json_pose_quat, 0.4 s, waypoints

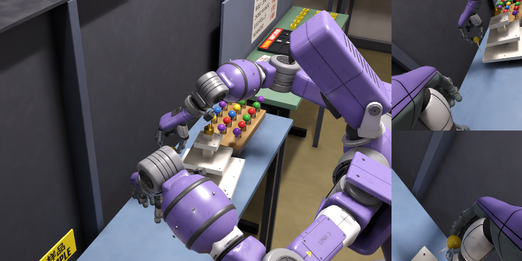R 598 69 160, 0 0 -100, 93 37 0, 19, tips 15 30 124, 24 64 125, 6 63 125, -10 43 56. L 490 360 216, 0 0 -100, -77 64 0, 42, tips 15 -18 124, 24 -75 126, 6 -75 126, -10 -41 66. Camera 50 1063 980, 36 -75 -55, -90 -44 2
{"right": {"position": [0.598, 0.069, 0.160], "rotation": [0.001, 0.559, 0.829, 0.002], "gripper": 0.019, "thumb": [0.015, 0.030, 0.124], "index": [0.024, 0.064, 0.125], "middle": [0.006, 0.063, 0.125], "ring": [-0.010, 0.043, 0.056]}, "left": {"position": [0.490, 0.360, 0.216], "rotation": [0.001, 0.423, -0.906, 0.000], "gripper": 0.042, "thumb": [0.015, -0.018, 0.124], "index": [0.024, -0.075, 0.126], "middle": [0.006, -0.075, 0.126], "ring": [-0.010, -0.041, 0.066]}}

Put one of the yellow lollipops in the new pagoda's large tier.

{"right": {"position": [0.519, 0.107, 0.152], "rotation": [0.000, 0.572, 0.820, -0.001], "gripper": 0.004, "thumb": [0.016, 0.038, 0.122], "index": [0.023, 0.059, 0.124], "middle": [0.006, 0.060, 0.124], "ring": [-0.010, 0.042, 0.057]}, "left": {"position": [0.489, 0.360, 0.216], "index": [0.024, -0.076, 0.126], "ring": [-0.010, -0.041, 0.065]}}
